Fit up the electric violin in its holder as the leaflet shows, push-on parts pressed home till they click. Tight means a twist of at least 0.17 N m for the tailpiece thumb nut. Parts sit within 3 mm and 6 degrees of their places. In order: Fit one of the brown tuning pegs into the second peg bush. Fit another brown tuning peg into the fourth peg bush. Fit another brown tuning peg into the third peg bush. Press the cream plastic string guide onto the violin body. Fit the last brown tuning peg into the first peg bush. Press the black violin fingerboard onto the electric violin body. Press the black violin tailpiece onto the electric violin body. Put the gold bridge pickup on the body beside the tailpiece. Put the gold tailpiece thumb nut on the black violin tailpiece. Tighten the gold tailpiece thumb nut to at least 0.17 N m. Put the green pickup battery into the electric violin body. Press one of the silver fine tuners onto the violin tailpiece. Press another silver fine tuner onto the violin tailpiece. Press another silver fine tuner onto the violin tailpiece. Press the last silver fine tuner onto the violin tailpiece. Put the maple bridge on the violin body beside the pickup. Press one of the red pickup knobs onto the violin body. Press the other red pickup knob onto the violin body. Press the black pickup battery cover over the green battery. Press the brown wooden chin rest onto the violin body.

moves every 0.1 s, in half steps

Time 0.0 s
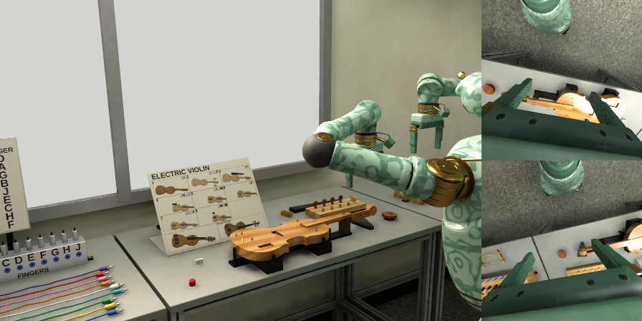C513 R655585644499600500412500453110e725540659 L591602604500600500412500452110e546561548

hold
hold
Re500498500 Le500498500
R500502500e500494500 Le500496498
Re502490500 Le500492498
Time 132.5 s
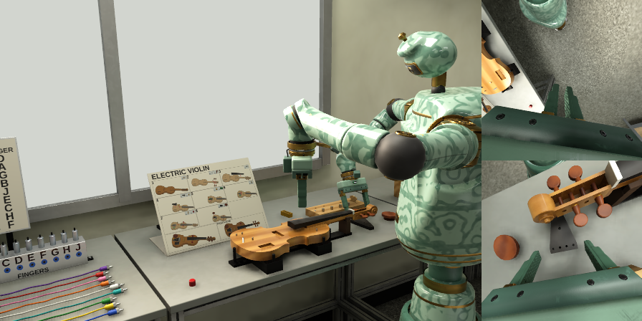C513 R608656688514591461406500466084e655559718 L531591525500600500488500401013e570547465

hold
hold
R500500500
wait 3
R500518498
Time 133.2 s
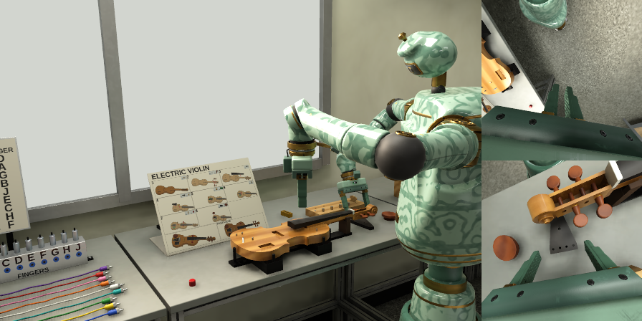C513 R608656688514591461406500466084e654559718 L531591525500600500488500401013e570547465

R500538498500502502500
R500540498
R500530500e486514498
R502516500
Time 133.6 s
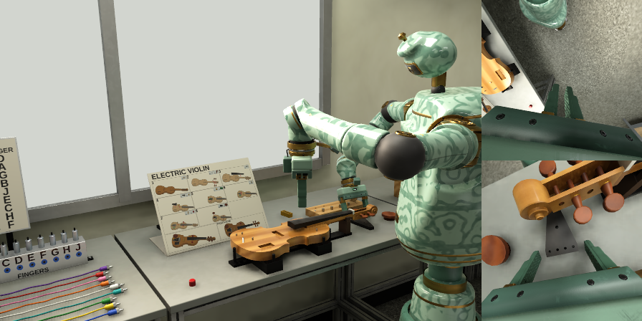C513 R607664687513591461406499467084e649562718 L531591525500600500488500401013e570547465

hold
hold
R498498500500500500460
R500500500500500500460
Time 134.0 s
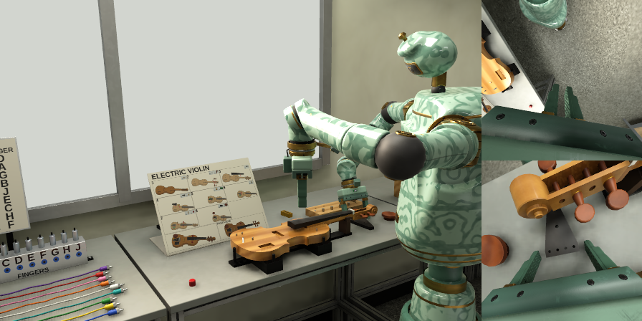C513 R608665687513591461406500467079e649562718 L531591525500600500488500401013e570547465

R500500500500500500460
R502500500500500500490
R500500500500500500490
R500500500500500500490
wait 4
R497494510
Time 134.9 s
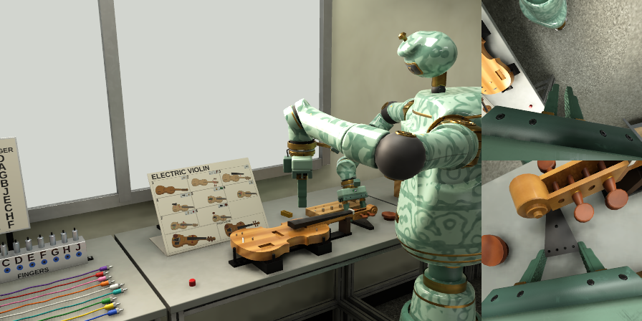C513 R608665687513591461406500467061e649562718 L531591525500600500488500401013e570547465

R493490521
R489486533
R486482544
R483476548
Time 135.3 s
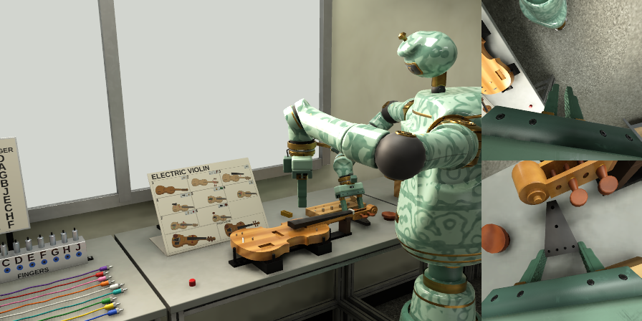C513 R605662694513591461406499467061e650561718 L531591525500600500488500401013e570547465

R484474546
R490484529
R497494510
hold
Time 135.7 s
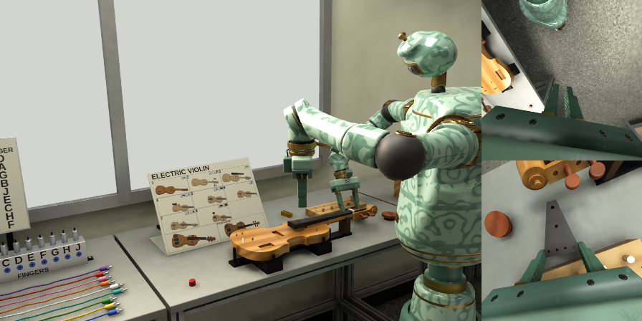C513 R603658701513591461406499467061e650561718 L531591525500600500488500401013e570547465

hold
hold
R500470500
R500442500
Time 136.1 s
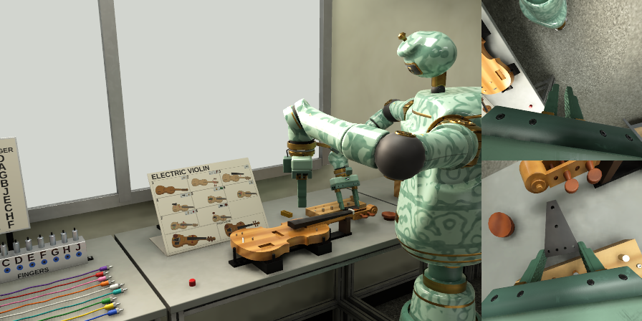C513 R603654701513591461406499467061e652560718 L531591525500600500488500401013e570547465

R502430498
R501428496500504500500
R489416488502512498500
R475408476504520499500
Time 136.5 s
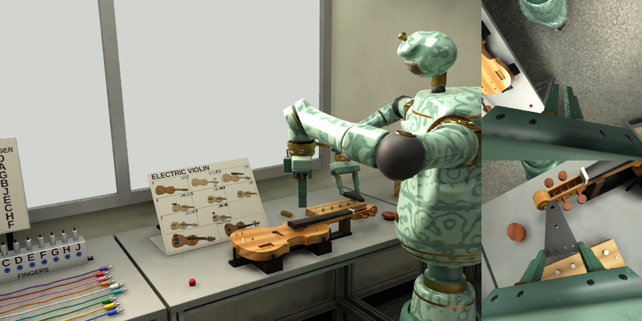C513 R601637699510592462404500473061e660557717 L531591525500600500488500401013e570547465

R446432450506526499500
R421468427506532499500
R407490414506534499500
R405498410506538501500
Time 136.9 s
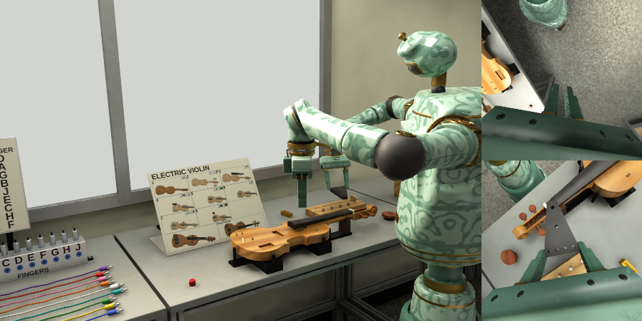C513 R585631684503594465400502496061e653557718 L531591525500600500488500401013e570547465

R406500408506540503500e405502499
R405498410504542503500e400500492
R405498412504544503500e401502486
R407502412504544503500e398506478
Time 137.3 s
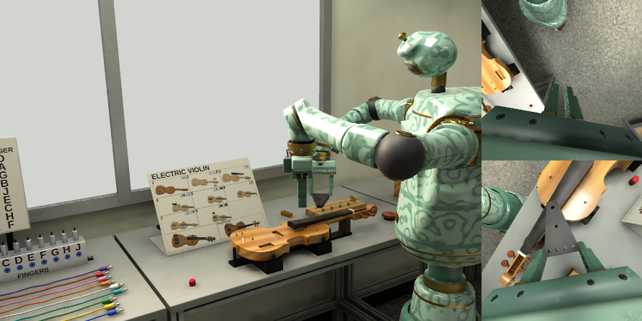C513 R565631665493595470404501527061e632557717 L531591525500600500488500401013e570547465

R405500410501544504500
R405498410499544506500
R405498410499544506500
R405500410497542506500
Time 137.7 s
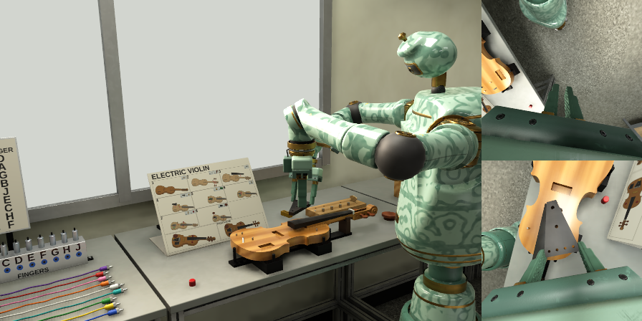C513 R545631646481595474417499556061e610560709 L531591525500600500488500401013e570547465

R405500410497542508500
R405500410495540507500
R405498410495538507500
R407496412495534505500
